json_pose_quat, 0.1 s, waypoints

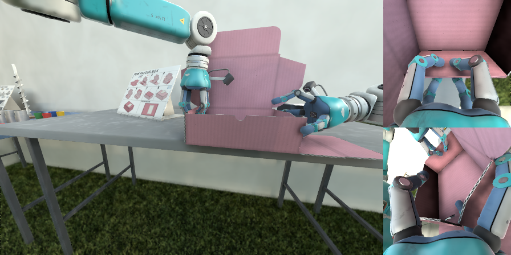R 523 -142 55, -1 98 -22, 3 -22 -98, 67, tips 0 -48 123, 87 0 113, 0 32 122, -89 0 112. L 545 78 58, 0 7 -100, -74 -67 -4, 11, tips 0 15 119, 15 0 119, 0 -10 119, -10 0 119. Base. Head 10 14. Camera 171 17 118, 95 17 -25, 18 -98 0
{"right": {"position": [0.523, -0.142, 0.055], "rotation": [0.626, -0.780, -0.015, -0.007], "gripper": 0.067, "thumb": [0.000, -0.048, 0.123], "index": [0.087, 0.000, 0.113], "middle": [0.000, 0.032, 0.122], "ring": [-0.089, 0.000, 0.112]}, "left": {"position": [0.545, 0.078, 0.058], "rotation": [0.030, -0.914, 0.405, 0.014], "gripper": 0.011, "thumb": [0.000, 0.015, 0.119], "index": [0.015, 0.000, 0.119], "middle": [0.000, -0.010, 0.119], "ring": [-0.010, 0.000, 0.119]}, "base": [0.000, 0.000, 0.000], "head": [0.179, 0.251]}

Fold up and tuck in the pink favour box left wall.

{"right": {"position": [0.523, -0.141, 0.050], "rotation": [0.629, -0.777, -0.011, -0.003], "gripper": 0.071, "index": [0.085, 0.000, 0.115], "middle": [0.000, 0.036, 0.122], "ring": [-0.088, 0.000, 0.113]}, "left": {"position": [0.544, 0.075, 0.046], "rotation": [0.075, -0.911, 0.405, 0.033], "gripper": 0.000, "thumb": [0.000, 0.013, 0.118], "index": [0.007, 0.000, 0.116], "middle": [0.000, -0.001, 0.114], "ring": [-0.002, 0.000, 0.114]}, "head": [0.175, 0.251]}
